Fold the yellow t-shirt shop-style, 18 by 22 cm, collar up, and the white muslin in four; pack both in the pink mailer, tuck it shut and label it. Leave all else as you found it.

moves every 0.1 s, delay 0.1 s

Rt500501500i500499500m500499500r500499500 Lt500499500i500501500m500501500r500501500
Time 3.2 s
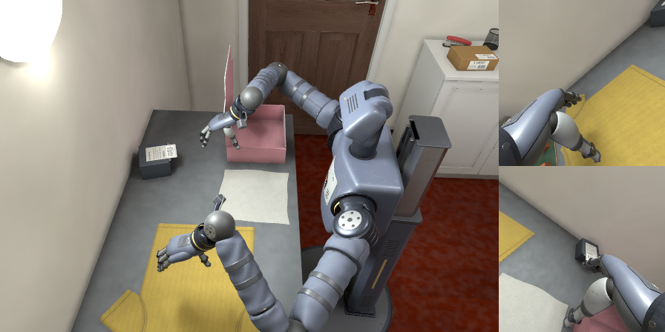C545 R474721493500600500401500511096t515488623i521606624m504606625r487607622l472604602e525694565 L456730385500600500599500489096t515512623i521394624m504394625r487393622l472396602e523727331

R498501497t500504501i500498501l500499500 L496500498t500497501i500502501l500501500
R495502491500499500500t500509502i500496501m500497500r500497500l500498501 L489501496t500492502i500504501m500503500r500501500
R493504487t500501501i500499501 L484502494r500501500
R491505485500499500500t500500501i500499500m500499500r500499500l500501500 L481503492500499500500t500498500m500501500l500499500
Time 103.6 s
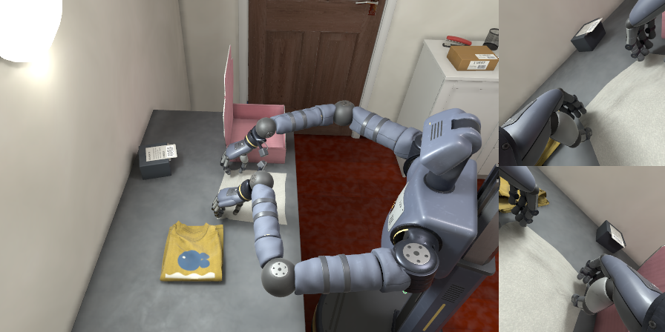C545 R485761503495600499401495490031t515524624i521570625m504570625r487571621l472573609e587716535 L482761454495600502597505476030t515475625i521431625m504431626r488430622l473428609e518719367

hold
L500500500
hold
hold
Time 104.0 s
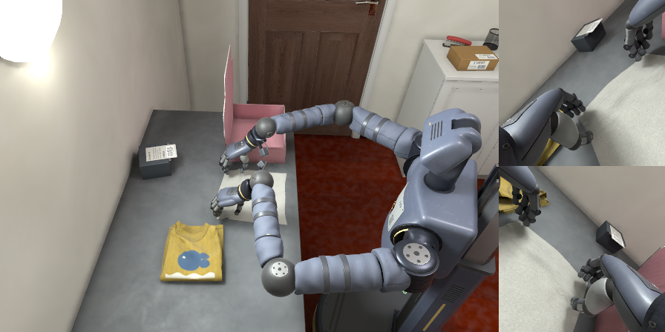C545 R485761502495600499401495490041t515519624i521575625m504575625r487576621l472578609e587716535 L482761454495600501597505476041t515481625i521425625m504425626r487424622l472422609e518718367

Rt500498500i500502500m500502500r500502500l500502500 Lt500502500i500498500m500498500r500498500l500498500
R501499500 L500499500
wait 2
Rt500498500i500502500m500502500r500502500l500502500 Lt501502500i500498500m500499500r500499500l500498500
R500500499
Lr500499500l500499500
L500499500t500501500
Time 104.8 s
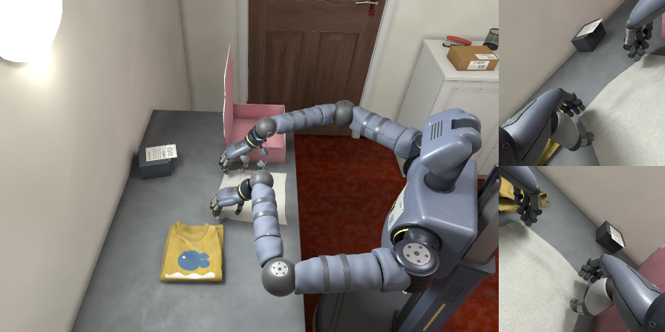C545 R486761502495600499401495490047t514516624i521578625m504578625r487579621l472581609e587716535 L482761454495600501597505476047t515484625i521422625m504422626r487422622l472419609e518718367

hold
hold
L500501500
R500502500 L499503500
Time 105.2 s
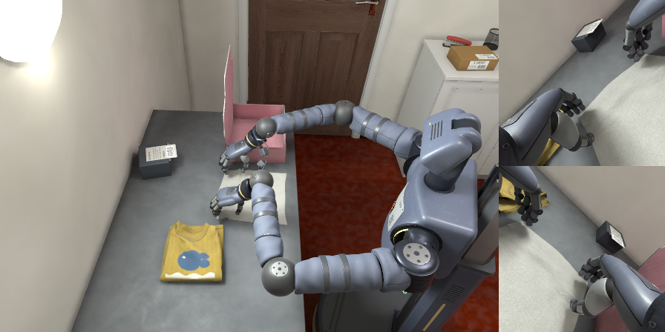C545 R486761502495600499401495490048t514516624i521578625m504579625r487579621l472581609e587716535 L481760454495600502597505476048t515485625i521421625m504422626r487421622l472419609e518718367

R499506501 L499506500
R498508501 L499508501
R497509501 L498509502
R497508500 L498508501
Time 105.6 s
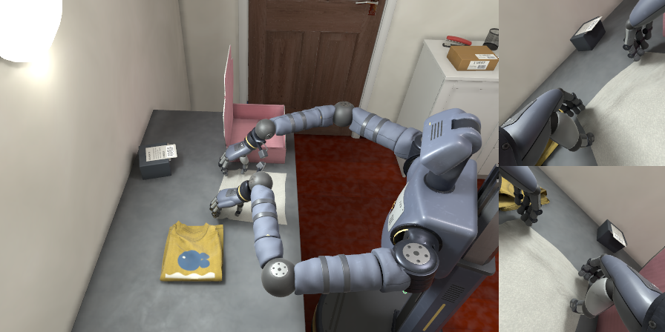C545 R485763502495600499401495490048t514516624i521578625m504579625r487579621l472581609e587717534 L481763455495600501597505476048t515485625i521421625m504422626r487421622l472419609e519719367

R498507500 L499507500
L499504500
R500504501t501500500
hold
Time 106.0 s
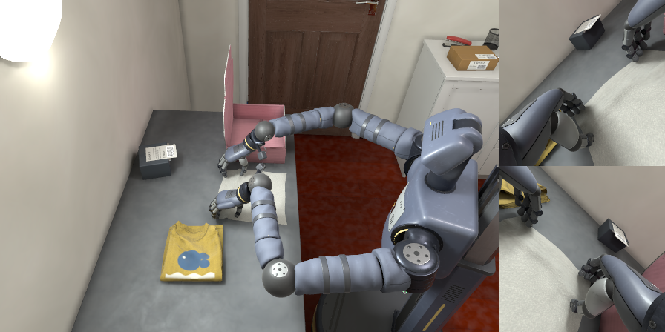C545 R484765502495600499401494490048t514515624i521578625m504579625r487579621l472581609e586718534 L481765455495600502597505476048t515485625i521421625m504422626r487421622l472419609e519721368

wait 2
R500504500
R500505500 L499504500
Rt501500501
hold
Rt502500501
R499506501 L499505499
hold
R500506500t501501500r500497500l500497500 Lt500499500m500501500r500502500l500503500
Rt501506499i499497500m500498500r500494500l500494500 L500505500t500494499i500503499m500502499r500506500l500507500
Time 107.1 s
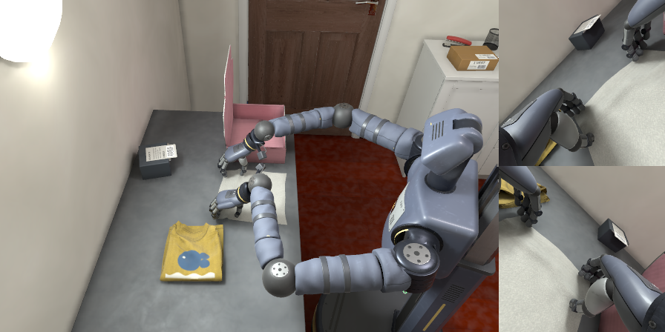C545 R484765502495600499401495490048t515515625i521578625m504579625r487579621l472581609e586718533 L481765455495600502597505476048t515485624i521421625m504422626r487421622l472419609e519721368

R501506501t501512498i499494499m500497499 Lt501489499i500506500m500504499r500506500l500506500
R501506501t502518497i499491499m500495499 L500505499t501483497i500508499m500505499
R501505501i500493499m500495499r500497500l500497500 L500504499t502485497i500508499m500505499r500503500l500502500
R501504501t501513497i500493499m500494499r500496500l500496500 L501504499t501486497i500508498m500506499r500504500l500504500
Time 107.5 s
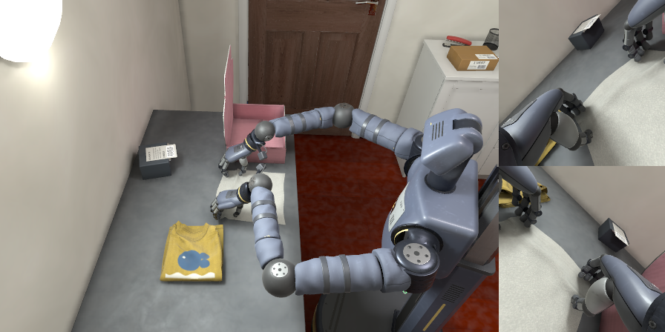C545 R485765502495600499401495490034t515525623i520573625m504576625r487573621l472575609e586718534 L481765455495600502597505475034t515476623i521427625m504426625r487427622l472426609e519721368

R502504501t500505500m500495500r500495500l500495500 L501503499t501489498i500508499m500506499r500505500l500505500
Rt500504500i500495500m500495500r500495500l500495500 L502503499m500506500r500505500l500505500
R502503500r500496500l500496500 Lt500495499i500505500m500505500r500505500l500505500
R502504500t500504499i500495500m500496500r500496500l500496500 L501503499t500499500r500505500l500505500
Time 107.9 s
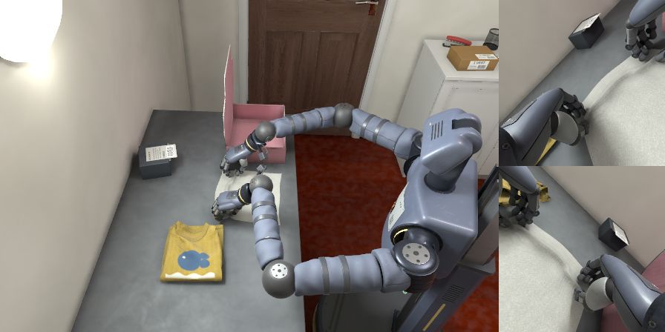C545 R485766503494600499401494490015t516537621i520565624m504569624r487568621l472570610e587719534 L482766455495600502597505476011t517461620i521436623m504433624r487433622l472431609e519721367

R502505501m500496500r500496500l501496500 L501504499t499501501m500503500r500504500l500504500
R502505501t500502500 L502505499t499503502i500500501m500501501r500503500l500503500
R502505501t500503500i500497500m500497500r500497500l500497500 L502505500t500501501i500501501m500502501r500503500l500502500
R502506501t500504499i500496499m500497500r500497500 L502505500t500498500i500503500m500503500l500503500
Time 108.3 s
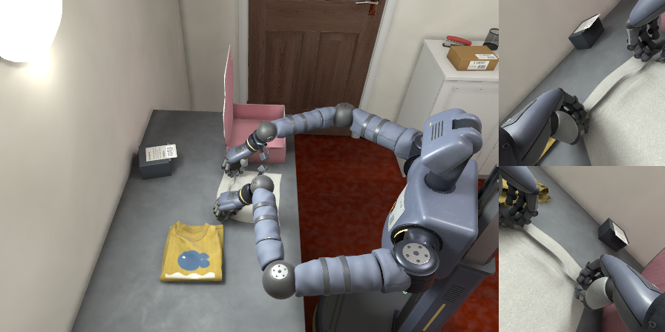C545 R486766502494600499401494490007t516541620i520561624m504564624r487563621l473565610e588719535 L482766454494600502597506476007t516460621i521439624m504437624r487438622l472436609e519722367

R502506501t500505499i500496499m500497500l500497500 L502506499t500496499i500504499r500502500
R503506502t500506498i500496499m500497500r500497500 L502506499t500493498i500505499m500504500r500502500l500503500
R503506502i500496499m500497500l500498500 L502505499t500493498i500505499r500502500
R503507501t500506498i500495499r500498500l500498500 L502505499t501493498i500505499m500503500r500502500
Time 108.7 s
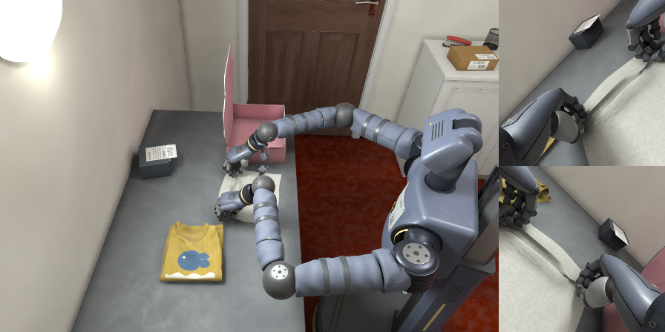C545 R487766502493600499401493490000t516544620i521558623m504561623r487560621l472562610e588719535 L483766454494600502597506476002t516458621i521442623m504440623r487441622l472439609e519722366

Rm500498500 L502506499t501492497i500506498m500503499r500502500l500502500
R502507502t501506498i500495499m500498500r500498500l500498500 L502506500m500504499r500502500
R503508502t501507498i500494499 L502506500t501492497r500502500
R503508502m500498500 L502506499
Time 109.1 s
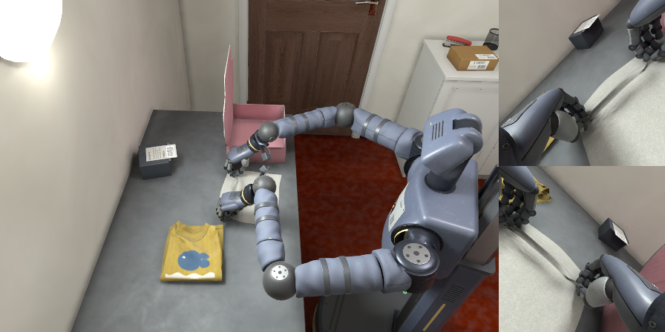C545 R487766502493600499401493490000t516545620i521558623m504559623r487558621l472560610e589719536 L483766454494600502597506476000t516456621i521442624m504442624r487443622l472441609e519722366

R503508502i500493498m500497499r500499500l500499500 L502506499i499507498l500501500
R503508501t500508497i499492498m500497500r500498500l500498500 Lr500501500
L501507499t501492497
R502508502 Lt501491497i500508498
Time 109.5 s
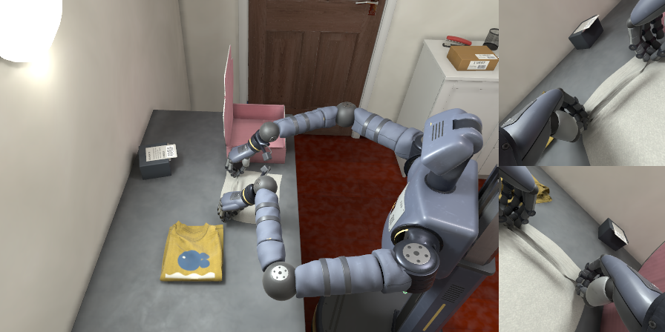C545 R488766502493600499401493490000t517545621i521558624m504556623r487556621l472558610e590719537 L484766454494600502597506476000t516456621i520442624m504443623r487444622l472442609e519722366

Rt501509496i500491497r500499500l500498500 L501507499m500503500l501501500
Rm500498499r500499500 Lr500501500
R501507502 Lt501490496i500509497l500502500
L500507500i500510497m501503499r500502500
Rr500499500 Lr500501500
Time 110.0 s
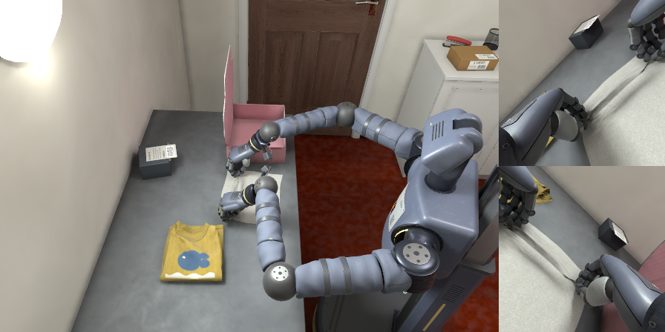C545 R488766503493600499401493490000t516545621i521558624m504555623r487554621l472556610e590719537 L484766454494600502597507476000t516456621i521441624m504444624r487446622l473444609e519722366

hold
Lm500503499
L501506500
R502505501501500499500 L501504500499500500500
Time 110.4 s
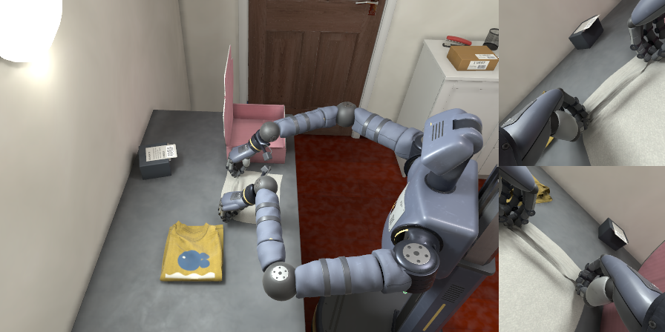C545 R488766503493600499401493490000t516545621i521558624m504555623r487553621l472556609e590719537 L484766454494600502597506476000t517456621i522442625m504445624r487447622l472445609e519722366

R502502501501500500500 L502501500499500501500
R503498502500500502500 L502498499500500502500r500501500
R503494502500500503500 L502494499501500503500m500503499
R503491500500500504500t501510496 L503491499501500503500t501489496l500501500
